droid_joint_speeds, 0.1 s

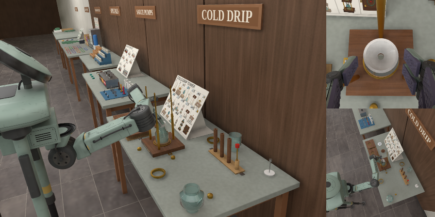R joints 16 106 -88 99 -104 86 84, 770 290 174, 50 0 -87, -1 -100 -1, 72. Torso joints 600. Base. Camera 251 -1097 854, 35 86 -38, 91 -40 -7

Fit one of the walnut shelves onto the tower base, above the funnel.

[0.02, 0.13, 0.19, 0.22, 0.23, 0.20, 0.16, 0.40, -0.001, 0.000, 0.000, 0.00]
